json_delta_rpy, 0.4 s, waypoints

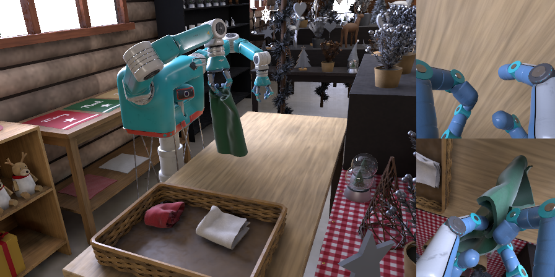R 389 -268 1152, 14 -15 -98, 57 82 -5, 7, tips 0 -5 121, 19 0 91, 0 16 123, -19 0 91. L 369 392 952, 0 0 -100, 36 93 0, 37, tips 0 27 120, 19 0 91, 0 -23 123, -19 0 91. Base. Camera 818 -1377 1445, -38 85 -36, 92 38 -7

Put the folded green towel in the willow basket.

{"right": {"position": {"x": 40.6, "y": -140.5, "z": -0.6}, "rotation": {"roll": -0.6, "pitch": -8.2, "yaw": -17.9}, "grip": 0.00, "thumb": {"thumb_x": 0.0, "thumb_y": 6.2, "thumb_z": -3.7}, "index": {"index_x": 0.1, "index_y": 0.0, "index_z": -0.1}, "middle": {"middle_x": 0.0, "middle_y": -14.2, "middle_z": -6.9}, "ring": {"ring_x": -0.1, "ring_y": 0.0, "ring_z": 0.0}}, "left": {"position": {"x": 0.1, "y": 0.2, "z": -0.2}, "thumb": {"thumb_x": 0.0, "thumb_y": 0.1, "thumb_z": 0.0}, "index": {"index_x": -0.1, "index_y": 0.0, "index_z": 0.4}, "middle": {"middle_x": 0.0, "middle_y": 0.2, "middle_z": 0.1}, "ring": {"ring_x": -0.1, "ring_y": 0.0, "ring_z": -0.1}}}
